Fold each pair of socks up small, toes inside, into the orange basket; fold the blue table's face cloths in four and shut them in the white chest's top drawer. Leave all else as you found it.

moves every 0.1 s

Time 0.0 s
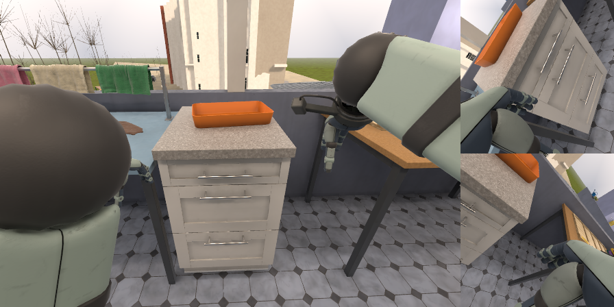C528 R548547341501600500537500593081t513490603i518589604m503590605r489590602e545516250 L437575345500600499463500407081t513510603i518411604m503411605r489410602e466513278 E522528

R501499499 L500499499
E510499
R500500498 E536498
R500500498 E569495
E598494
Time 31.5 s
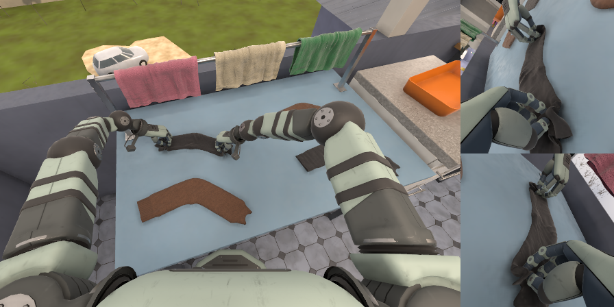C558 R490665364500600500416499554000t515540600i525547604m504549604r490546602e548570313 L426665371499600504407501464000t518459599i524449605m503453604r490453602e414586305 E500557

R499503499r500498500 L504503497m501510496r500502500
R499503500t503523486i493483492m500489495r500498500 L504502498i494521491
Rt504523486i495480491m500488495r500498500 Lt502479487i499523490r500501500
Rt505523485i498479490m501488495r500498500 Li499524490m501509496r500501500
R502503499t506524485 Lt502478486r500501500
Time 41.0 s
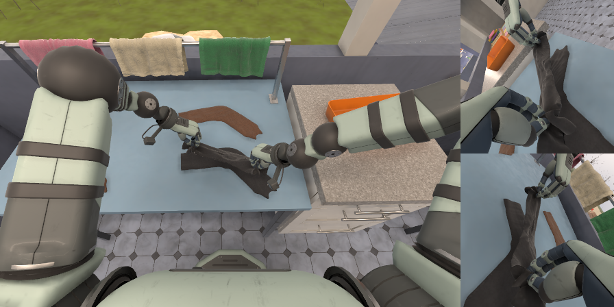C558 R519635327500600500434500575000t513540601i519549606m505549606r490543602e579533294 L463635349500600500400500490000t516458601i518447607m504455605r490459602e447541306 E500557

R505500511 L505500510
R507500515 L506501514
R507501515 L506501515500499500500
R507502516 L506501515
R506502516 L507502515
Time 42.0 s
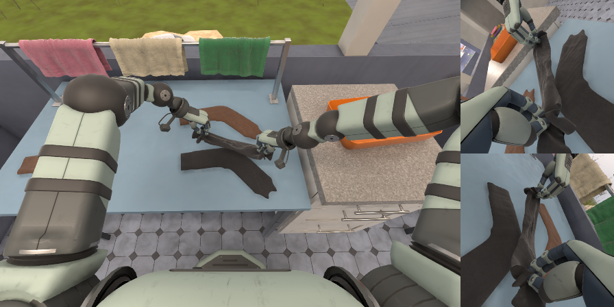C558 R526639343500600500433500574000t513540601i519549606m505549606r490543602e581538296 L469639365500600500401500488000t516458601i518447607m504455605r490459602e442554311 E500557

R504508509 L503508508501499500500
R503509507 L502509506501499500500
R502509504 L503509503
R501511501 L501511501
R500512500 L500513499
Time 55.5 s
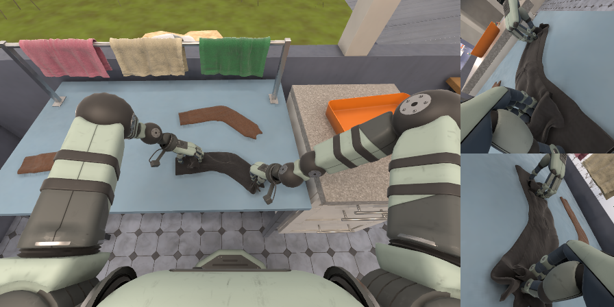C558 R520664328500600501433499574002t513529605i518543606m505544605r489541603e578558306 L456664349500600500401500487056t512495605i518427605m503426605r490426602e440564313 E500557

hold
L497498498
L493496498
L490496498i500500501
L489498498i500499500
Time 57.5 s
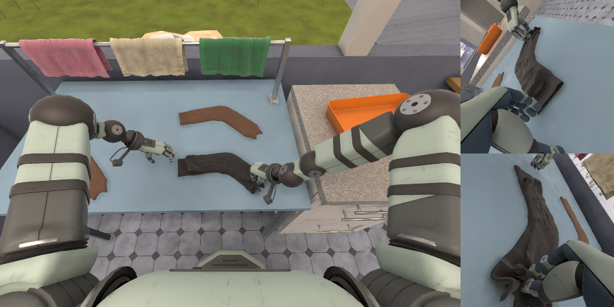C558 R520664328500600501433500574002t513529605i518543606m505544605r489541603e578558305 L429658346500600500401500487056t512495605i518426605m503426605r490426602e423563310 E500557

L494485499
L495485499
L495486499
L496486499e494489496
L498487499e493489496
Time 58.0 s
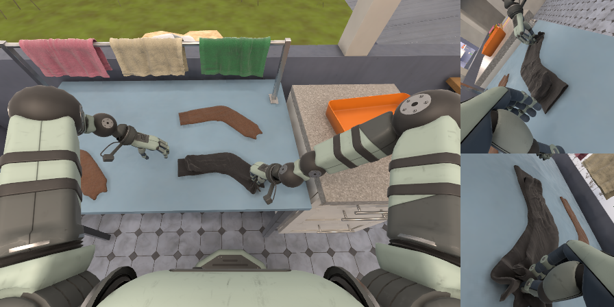C558 R520664328500600501433499574002t513529605i518543606m505544605r489541603e578558305 L427650346500600500401500487056t512495605i518426605m503426605r490426602e421557308 E500557

L499492500
hold
hold
hold
hold
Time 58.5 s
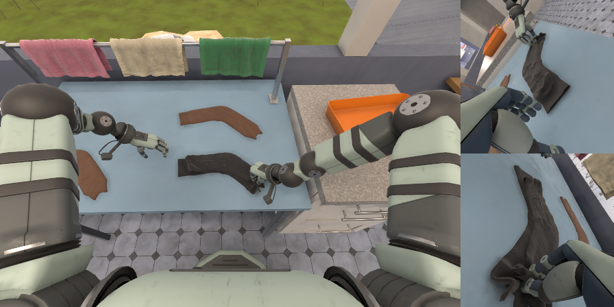C558 R520664328500600501433500574002t513529605i518543606m505544605r489541603e578558306 L426649346500600500401500487056t512495605i518426605m503426605r490426602e420556308 E500557

hold
L501499499
hold
hold
hold
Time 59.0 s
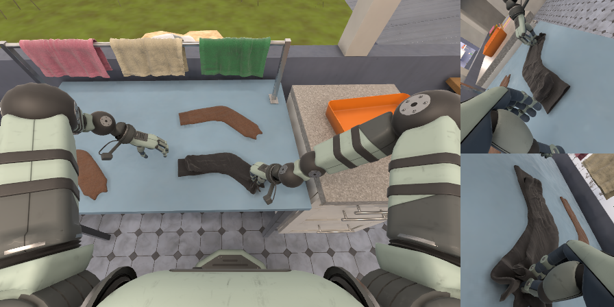C558 R520664328500600501433500574002t513529605i518543606m505544605r489541603e578558306 L427649346500600500401500487056t512495605i518426605m503426605r490426602e420556308 E500557

hold
hold
hold
hold
R500496500500499500500
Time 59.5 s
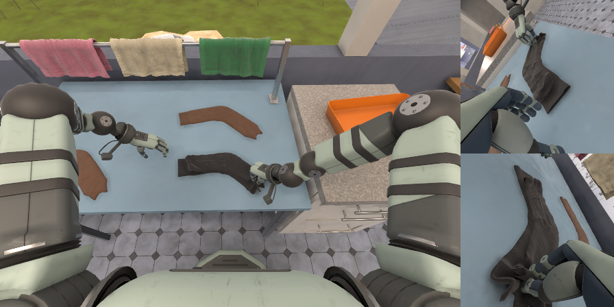C558 R520664328500600500433500574002t513529605i518543606m505544605r489541603e578558306 L427649346500600500401500487056t512495605i518426605m503426605r490426602e420556308 E500557

R499492500499498500500
R498489501499497500500
R497486502500496500500
R495484502500496500500
R494484503500496500500
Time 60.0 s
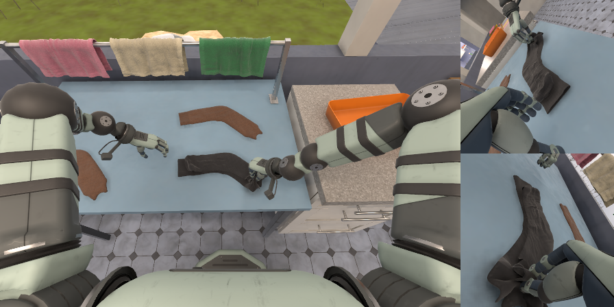C558 R519657329500600499428501570002t513529605i518543606m505544605r489541603e577552304 L427649346500600500401500487056t512495605i518426605m503426605r490426602e420555308 E500557

R492484505500496500500
R490485506500496500500
R489486507500496500500
R489488508500495500500
R488490508500495500500
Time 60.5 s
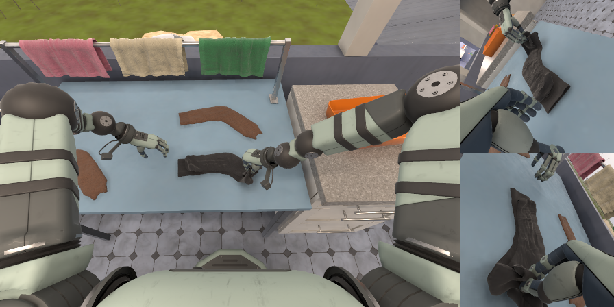C558 R513650333500600499423501564002t514529605i518543606m505544605r489540603e574546304 L427649346500600500401500487056t512495605i518426605m503426605r490426602e420556308 E500557

R488493508500495500500
R488494508500496500500
R488495508500496500500
R489497507500496500500
R491498505501497500500
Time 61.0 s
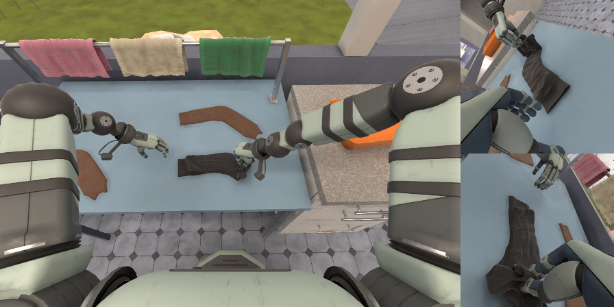C558 R507648338501600499418501558002t514529605i518543606m505544605r489540603e568545305 L427649346500600500401500487056t512495605i518426605m503426605r490426602e421555307 E500557

R495499503
hold
hold
hold
R497499501500498501500
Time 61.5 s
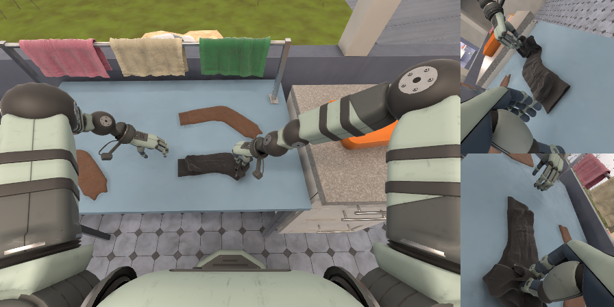C558 R506648339501600500418501557002t514529605i518543606m505544605r489540603e567545305 L427649346500600500401500487056t512495605i518426605m503426605r490426602e420555308 E500557

R492500504500496501500
R489500507500494500500
R488500508500494500500
R487500508500493500500
R487502508500493501500
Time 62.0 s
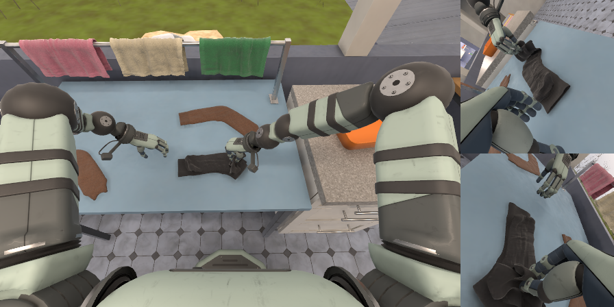C558 R499648343500600500412500547002t514529605i518544606m505544605r489540603e562547307 L427649346500600500401500487056t512495605i518426605m503426605r490426602e421555307 E500557

R487503509500493501500
R486504509500493500500
R486507508500493500500
R487510508500493500500
R489512506500493500500
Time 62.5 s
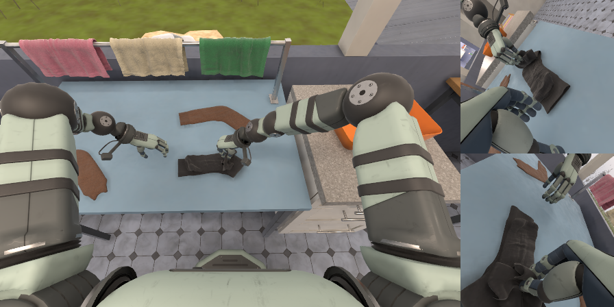C558 R492653348500600499407500536002t514529605i518544606m505544605r489540603e555553310 L427649346500600500401500487056t512495605i518426605m503426605r490426602e421555307 E500557

R491512505501494501500
R493512503501496501500
R495513502500496500500
R496512501500497500500
R498510501500498500500
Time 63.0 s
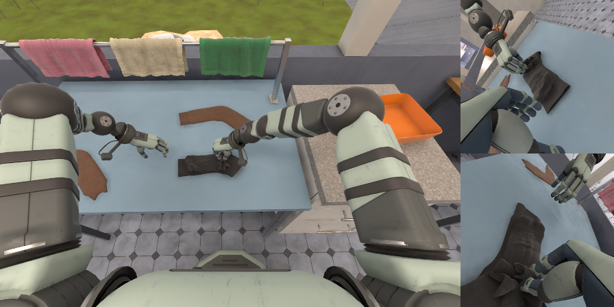C558 R488659350500600499404500529002t515529605i518544606m505544605r489540603e551561311 L427649346500600500401500487056t512495605i518426605m503426605r490426602e421555307 E500557

R499506500
R501502499500499500500
hold
hold
hold
